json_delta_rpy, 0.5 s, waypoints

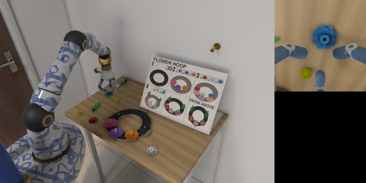R 607 -2 45, -2 1 -100, 76 -65 -2, 45, tips 0 -31 133, 26 15 133, -26 15 133. Base. Camera -391 -595 777, 77 32 -56, 33 -94 -8

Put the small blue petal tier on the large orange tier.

{"arm": {"position": {"x": 11.7, "y": 3.9, "z": -9.3}, "rotation": {"roll": 0.2, "pitch": -1.0, "yaw": -0.1}, "thumb": {"thumb_x": 0.0, "thumb_y": 0.0, "thumb_z": 0.5}, "index": {"index_x": 0.3, "index_y": 0.1, "index_z": 0.1}, "middle": {"middle_x": -0.6, "middle_y": -0.4, "middle_z": 0.0}}}
